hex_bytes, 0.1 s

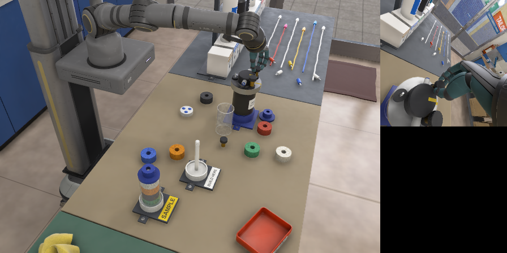R 231 629 1017, 0 100 0, 68 0 73, 17, tips 14 24 104, 17 54 105, 3 53 105. Base. Camera 830, 1 66 75, 100 -1 0

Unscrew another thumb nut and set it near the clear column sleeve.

800800800800800800F76800800800800800800800800800800800800
